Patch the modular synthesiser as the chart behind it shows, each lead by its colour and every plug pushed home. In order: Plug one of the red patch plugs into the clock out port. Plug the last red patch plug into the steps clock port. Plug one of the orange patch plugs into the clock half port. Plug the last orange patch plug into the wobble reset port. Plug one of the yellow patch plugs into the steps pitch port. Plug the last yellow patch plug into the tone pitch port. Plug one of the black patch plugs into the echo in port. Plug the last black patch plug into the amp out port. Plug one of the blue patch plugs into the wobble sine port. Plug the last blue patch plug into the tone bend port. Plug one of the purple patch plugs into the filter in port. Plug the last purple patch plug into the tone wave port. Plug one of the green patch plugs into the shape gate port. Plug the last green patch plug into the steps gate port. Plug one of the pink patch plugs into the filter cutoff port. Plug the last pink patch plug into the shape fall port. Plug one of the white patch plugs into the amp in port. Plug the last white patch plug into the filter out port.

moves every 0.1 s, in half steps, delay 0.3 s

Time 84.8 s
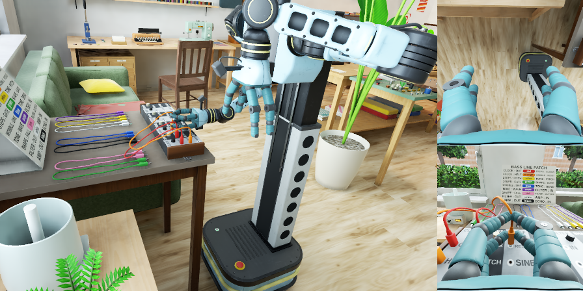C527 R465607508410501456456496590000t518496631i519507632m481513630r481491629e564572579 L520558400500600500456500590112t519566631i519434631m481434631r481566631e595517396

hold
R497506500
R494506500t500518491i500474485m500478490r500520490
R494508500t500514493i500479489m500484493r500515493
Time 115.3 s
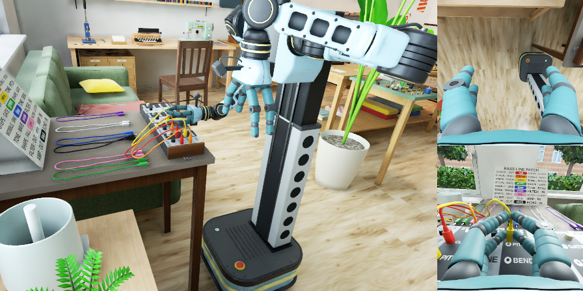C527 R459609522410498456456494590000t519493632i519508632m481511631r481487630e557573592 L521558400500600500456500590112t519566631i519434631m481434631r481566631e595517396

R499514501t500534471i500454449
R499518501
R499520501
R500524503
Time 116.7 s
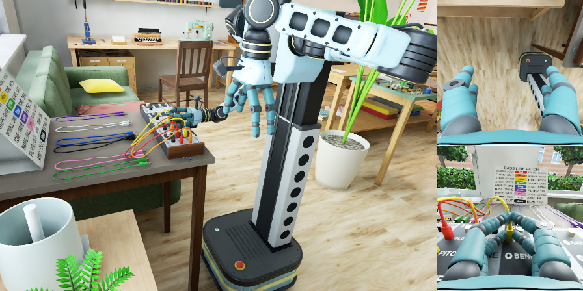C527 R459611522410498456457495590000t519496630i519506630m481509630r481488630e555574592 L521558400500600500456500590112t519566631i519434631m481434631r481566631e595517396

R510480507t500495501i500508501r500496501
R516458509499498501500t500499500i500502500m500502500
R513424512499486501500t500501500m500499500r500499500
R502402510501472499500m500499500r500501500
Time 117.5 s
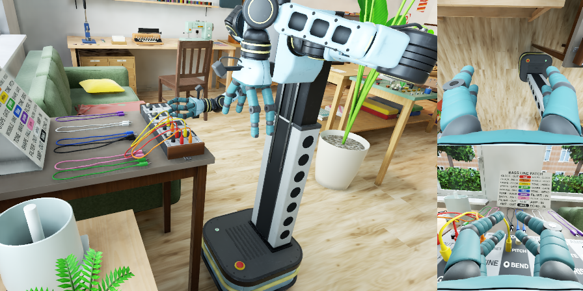C527 R461599523415500448448495585018t519483631i519517631m481517631r481483631e558569599 L521558400500600500456500590112t519566631i519434631m481434631r481566631e595517396

R441476472521466448500e419558479
R438486473525472444500
R438492473529480442500
R437496474535486442500
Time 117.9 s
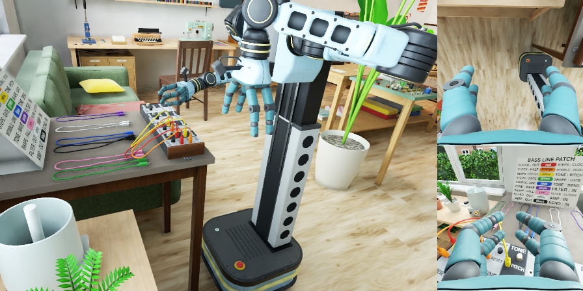C527 R453590519433522430428503570018t519483631i519517631m481517631r481483631e551568605 L520557400500600500456500590112t519566631i519434631m481434631r481566631e595517396

R438500473539492443500
R440502471543494447500
R441506470548498452500
R444508470552500458500
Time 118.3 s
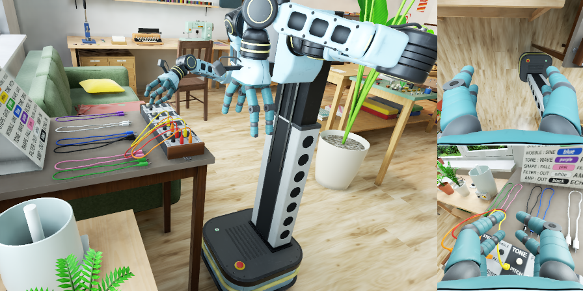C527 R443589514454553429423517562018t519483631i519517631m481517631r481483631e531580599 L520558400500600500456500590112t519566631i519434631m481434631r481566631e595517396

R447514469557502463500
R448520471558500467500
R454530471560498468500
R457540473560496471500
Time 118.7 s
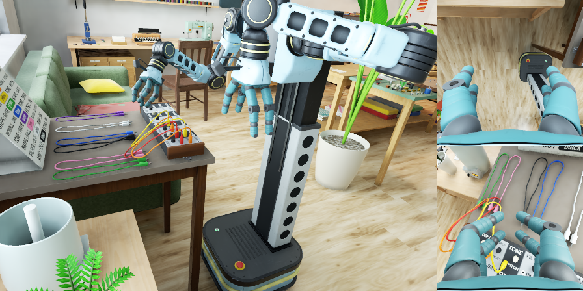C527 R433592509473580447428520566018t519483631i519517631m481517631r481483631e501582587 L520558400500600500456500590112t519566631i519434631m481434631r481566631e595517396

R464554474558494472500
R470564480557494474500
R477566487543494480500
R483560492528496488500
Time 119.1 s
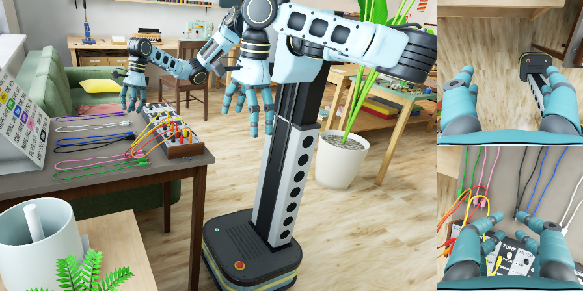C527 R425598504491597478430509571018t519483631i519517631m481517631r481483631e481574571 L520558400500600500456500590112t519566631i519434631m481434631r481566631e595517396

R490542496
R496522499504498498500
hold
hold
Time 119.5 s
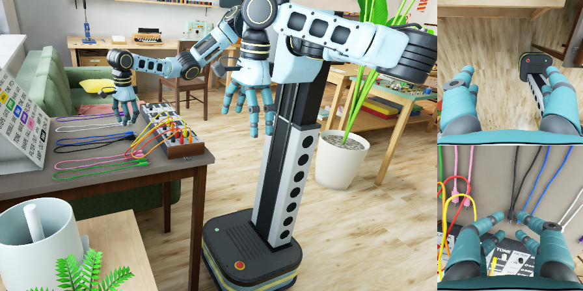C527 R421609502503600502428501570018t519483631i519517631m481517631r481483631e472565557 L520558400500600500456500590112t519566631i519434631m481434631r481566631e595517396

hold
R496516499501504499500
R491534495504510496500
R488546492507514493500
R491550492508514491500
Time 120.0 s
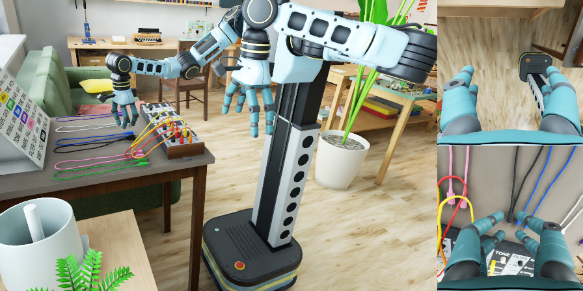C527 R421610501503600503428500569018t519483631i519517631m481517631r481483631e472564555 L520558400500600500456500590112t519566631i519434631m481434631r481566631e595517396

R494548497
R500544503
R503534506
R503522506t500505500i500496500m500495500r500505500
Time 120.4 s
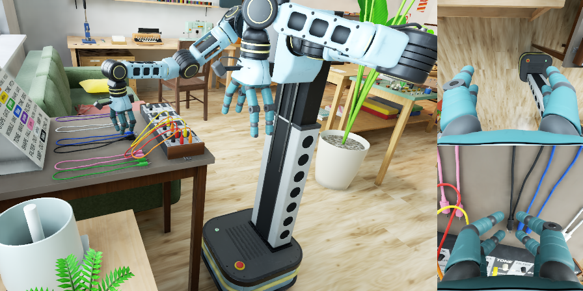C527 R419617500508600506433500574018t519483631i519517631m481517631r481483631e471561549 L520558400500600500456500590112t519566631i519434631m481434631r481566631e595517396

R502512504
R501508501t500505500i500496500m500495500r500505500
Rt500505500i500496500m500495500r500505500
Rt500505500i500496500m500500499r500501500
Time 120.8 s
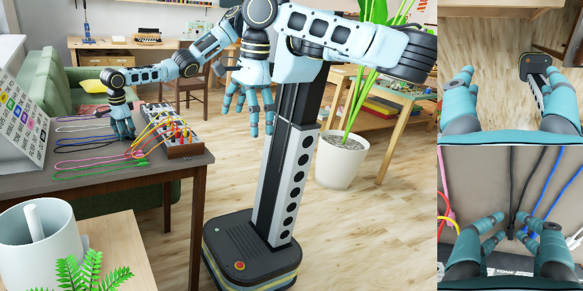C527 R419624500509599508434500575016t519484631i519516631m481516631r481484631e472561547 L520558400500600500456500590112t519566631i519434631m481434631r481566631e595517396

Rt500505500i500496500m500501500
Rt500505500i500496500r500500499
R502500504t500505500i500495500
Rt500506500m500499500
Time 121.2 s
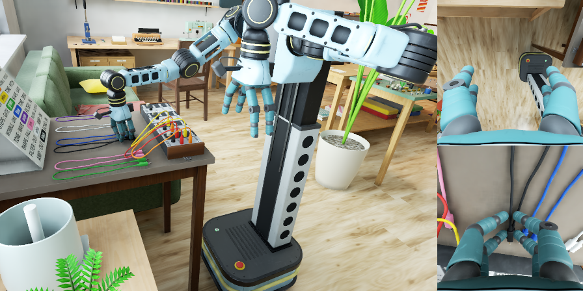C527 R419625500509599508434500575004t519491631i519512631m481513631r481487632e472561546 L520558400500600500456500590112t519566631i519434631m481434631r481566631e595517396

Rt500507499i500493499
Rt500507496i500490496m500492497r500507497
R503498503t500515492i500477489m500479491r500520492
R501492501t500523486i500467480m500470483r500530484
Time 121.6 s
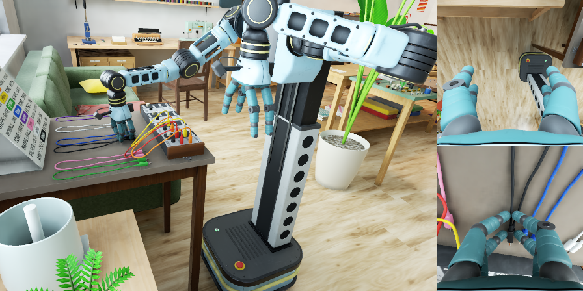C527 R419625500509599508434500575001t519493633i519511632m481514631r481487631e472561547 L520558400500600500456500590112t519566631i519434631m481434631r481566631e595517396

R503476503t500525485i500466478m500469481r500531482
R500460503
R502464504
hold
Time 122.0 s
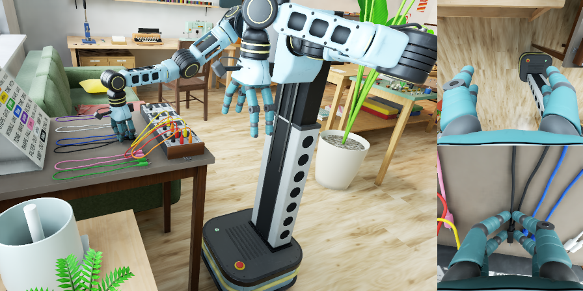C527 R419625500509599508434500575000t519494633i519510632m481511631r481489631e472561547 L520558400500600500456500590112t519566631i519434631m481434631r481566631e595517396

hold
hold
hold
hold
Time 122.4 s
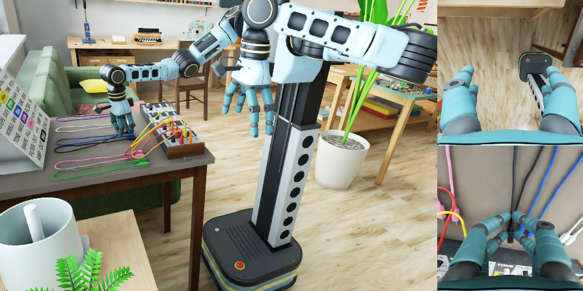C527 R419619500508599507434500575000t519494632i519510632m481511631r481490631e471561548 L520558400500600500456500590112t519566631i519434631m481434631r481566631e595517396

hold
hold
R503498503
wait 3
R502474504
R502450507496502504500
R505422524484504518500e507530566
R510412545472508534500e524554610
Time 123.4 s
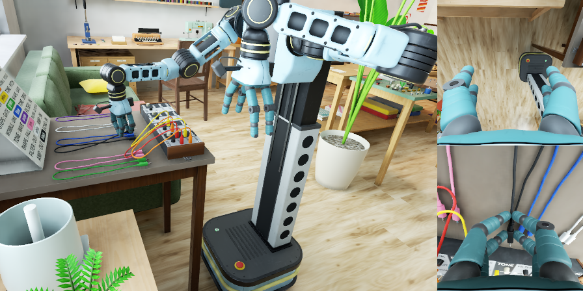C527 R420619500509599508434500575000t519494632i519510632m481511631r481490631e471561548 L520558400500600500456500590112t519566631i519434631m481434631r481566631e595517396

R516410562461510545500
R521418571457510553500
R521430574457512555500
R523442576458512557500
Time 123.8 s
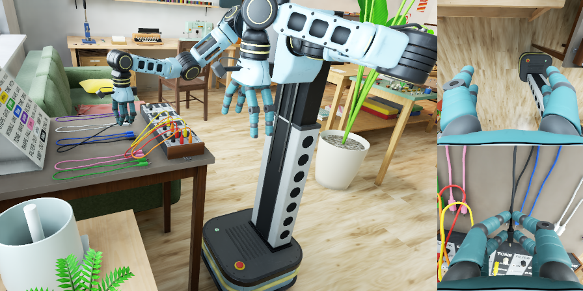C527 R420607504497600497436500577000t519494632i519510632m481511631r481490631e473566557 L520558400500600500456500590112t519566631i519434631m481434631r481566631e595517396

R524452577458512557500
R523462578460510558500
R524470580460510558500
R526476581461512559500
